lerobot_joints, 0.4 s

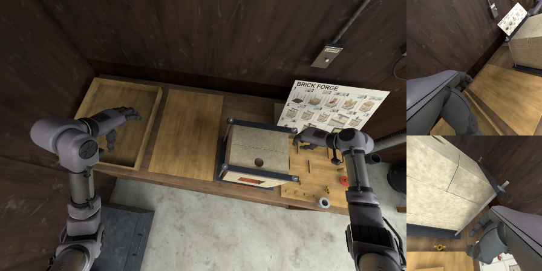R joints 10 37 78 72 -72 -65, 474 -441 160, 2 4 -100, 61 79 4, 7, tips 15 31 124, 22 62 126, 5 43 74, -11 40 66, -27 38 59. L joints 9 20 131 36 -100 -8, 450 270 361, 0 0 -100, -86 50 0, 96, tips 15 25 117, 27 -118 116, 5 -119 117, -17 -119 114, -42 -113 95. Torso joints 786. Base. Head 0 68. Camera 216 0 934, 37 0 -93, 0 -100 0
{"right_j1.pos": 10.5, "right_j2.pos": 37.5, "right_j3.pos": 78.2, "right_j4.pos": 72.0, "right_j5.pos": -72.2, "right_j6.pos": -64.7, "right_grip.pos": 7, "right_thumb_x.pos": 15.0, "right_thumb_y.pos": 31.0, "right_thumb_z.pos": 124.1, "right_index_x.pos": 21.8, "right_index_y.pos": 61.8, "right_index_z.pos": 125.6, "right_middle_x.pos": 5.0, "right_middle_y.pos": 43.5, "right_middle_z.pos": 74.3, "right_ring_x.pos": -11.3, "right_ring_y.pos": 40.3, "right_ring_z.pos": 66.1, "right_little_x.pos": -27.1, "right_little_y.pos": 37.7, "right_little_z.pos": 59.5, "left_j1.pos": 8.8, "left_j2.pos": 19.8, "left_j3.pos": 131.4, "left_j4.pos": 35.8, "left_j5.pos": -100.3, "left_j6.pos": -7.8, "left_grip.pos": 100, "left_thumb_x.pos": 15.0, "left_thumb_y.pos": 25.4, "left_thumb_z.pos": 116.9, "left_index_x.pos": 27.4, "left_index_y.pos": -118.2, "left_index_z.pos": 116.3, "left_middle_x.pos": 5.0, "left_middle_y.pos": -119.1, "left_middle_z.pos": 117.0, "left_ring_x.pos": -17.5, "left_ring_y.pos": -119.5, "left_ring_z.pos": 113.8, "left_little_x.pos": -42.1, "left_little_y.pos": -112.8, "left_little_z.pos": 95.4, "t1.pos": 786.3, "forward.pos": 0.0, "left.pos": 0.0, "turn_left.pos": 0.0, "pan.pos": -0.1, "tilt.pos": 68.5}

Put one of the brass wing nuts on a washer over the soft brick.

{"right_j1.pos": 13.8, "right_j2.pos": 29.2, "right_j3.pos": 63.4, "right_j4.pos": 67.2, "right_j5.pos": -66.8, "right_j6.pos": -76.3, "right_grip.pos": 7, "right_thumb_x.pos": 15.2, "right_thumb_y.pos": 31.8, "right_thumb_z.pos": 124.2, "right_index_x.pos": 21.4, "right_index_y.pos": 62.1, "right_index_z.pos": 125.4, "right_middle_x.pos": 5.0, "right_middle_y.pos": 43.4, "right_middle_z.pos": 75.1, "right_ring_x.pos": -11.3, "right_ring_y.pos": 40.2, "right_ring_z.pos": 66.6, "right_little_x.pos": -27.1, "right_little_y.pos": 37.7, "right_little_z.pos": 60.3, "left_j1.pos": 8.8, "left_j2.pos": 19.8, "left_j3.pos": 131.4, "left_j4.pos": 35.8, "left_j5.pos": -100.3, "left_j6.pos": -7.8, "left_grip.pos": 100, "left_thumb_x.pos": 14.9, "left_thumb_y.pos": 25.0, "left_thumb_z.pos": 117.3, "left_index_x.pos": 27.6, "left_index_y.pos": -119.0, "left_index_z.pos": 115.5, "left_middle_x.pos": 5.0, "left_middle_y.pos": -119.8, "left_middle_z.pos": 117.7, "left_ring_x.pos": -17.4, "left_ring_y.pos": -119.5, "left_ring_z.pos": 113.8, "left_little_x.pos": -42.1, "left_little_y.pos": -114.4, "left_little_z.pos": 94.0, "t1.pos": 786.4, "forward.pos": 0.0, "left.pos": 0.0, "turn_left.pos": 0.0, "pan.pos": -0.1, "tilt.pos": 68.5}
